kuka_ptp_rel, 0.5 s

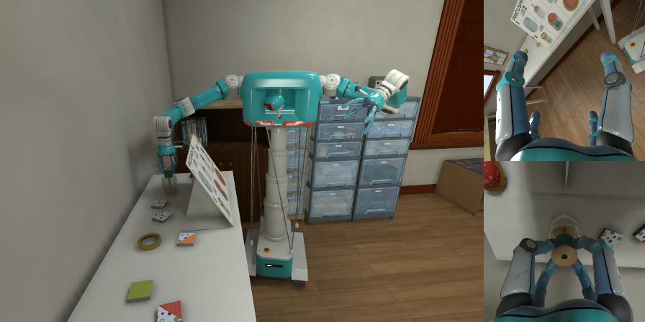R joints 44 58 -38 63 70 -86 33, 513 -506 119, 0 0 -100, 89 -45 0, 31, tips 0 -22 123, 22 0 122, 0 23 122, -23 0 123. L joints 37 66 -13 100 -73 78 -135, 484 302 358, 26 -69 -67, -96 -27 -10, 126, tips 0 73 123, 73 0 123, 0 -73 123, -73 0 123. Torso joints 557. Base. Camera 1549 1 562, -93 -14 -35, -14 99 -2

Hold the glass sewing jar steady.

R: PTP_REL {A1 -0.34, A2 -1.42, A3 -3.12, A4 -2.96, A5 0.61, A6 4.09, A7 -0.91}
R: GRIP(16.8)
L: PTP_REL {A1 0.06, A2 0.06, A3 0.04, A4 -0.01, A5 0.08, A6 0.06, A7 0.04}
SET_torso({t1 -0.8})
